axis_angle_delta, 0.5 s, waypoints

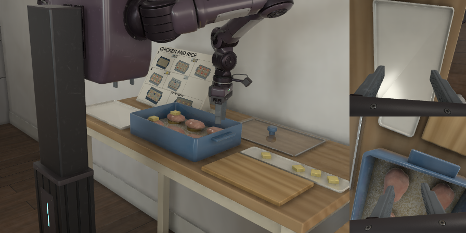R 424 -148 114, 0 0 -100, -91 -41 0, 44. L 374 351 153, 0 0 -100, -100 1 0, 76. Base. Camera -621 -1003 560, 66 68 -31, 73 -69 2

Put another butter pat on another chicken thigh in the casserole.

right position: 4.9 -13.7 -2.0; rotation: -0.01 -0.02 1.00 13.6
left position: 0.0 0.0 0.0; rotation: 0.98 0.02 0.18 0.1
base: 0.0 0.0 0.0
